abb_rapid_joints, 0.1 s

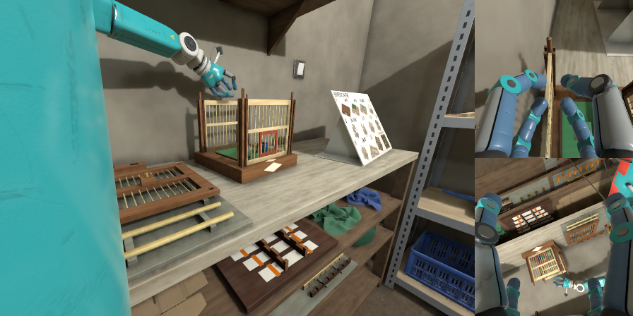R joints 78 80 -46 112 137 -80 -61, 368 -203 295, -15 62 -77, -39 68 62, 126, tips 0 -73 123, 72 0 123, 0 72 123, -72 0 123. L joints 90 106 -99 75 -53 25 -66, 540 707 264, 85 12 -51, 45 -66 60, 26, tips 0 19 123, 20 0 123, 0 -20 123, -20 0 123. Torso joints 378. Base. Head 55 16. Camera 131 77 217, 55 79 -28, 82 -57 0
T_ROB_R: MoveAbsJ [77.9,80.1,-46.5,112.1,136.8,-80.4,-60.8], vmax, fine, tool0;
T_ROB_R: g_MoveTo 126.1;
T_ROB_R: Set_thumb [0.0,-72.6,123.2];
T_ROB_R: Set_index [72.4,0.0,123.3];
T_ROB_R: Set_middle [0.0,72.4,123.3];
T_ROB_R: Set_ring [-72.4,0.0,123.3];
T_ROB_L: MoveAbsJ [90.1,106.4,-99.3,75.2,-52.9,24.8,-66.0], vmax, fine, tool0;
T_ROB_L: g_MoveTo 25.7;
T_ROB_L: Set_thumb [0.0,19.4,123.3];
T_ROB_L: Set_index [19.9,0.0,123.1];
T_ROB_L: Set_middle [0.0,-19.7,123.5];
T_ROB_L: Set_ring [-19.9,0.0,123.0];
Set_torso [378.4];
Set_base [0.0,0.0,0.0];
Set_head [55.0,16.1];

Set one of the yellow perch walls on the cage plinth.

T_ROB_R: Set_thumb [0.0,-72.5,123.2];
T_ROB_R: Set_middle [0.0,72.3,123.3];
T_ROB_L: MoveAbsJ [93.5,110.7,-95.9,80.5,-57.0,32.2,-62.6], vmax, fine, tool0;
T_ROB_L: g_MoveTo 25.6;
T_ROB_L: Set_thumb [0.0,20.1,122.8];
T_ROB_L: Set_index [19.7,0.0,123.2];
T_ROB_L: Set_middle [0.0,-19.6,123.5];
T_ROB_L: Set_ring [-20.9,0.0,122.7];
